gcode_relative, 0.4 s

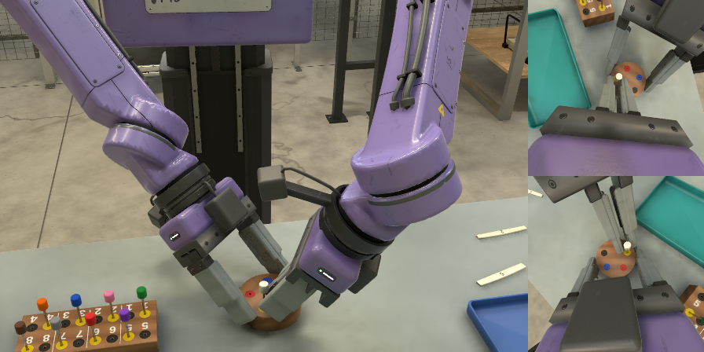R 584 60 22, 41 58 -70, 82 -57 0, 69. L 617 77 38, -18 -49 -85, -94 34 0, 11. Camera 1074 38 489, -84 4 -54, 5 100 0

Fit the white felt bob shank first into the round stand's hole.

T1 G91 G1 X0.0 Y0.0 Z0.0 A0.0 B0.0 C0.0 S66.0
T2 G91 G1 X0.3 Y0.0 Z2.7 A0.0 B0.0 C0.0 S5.9
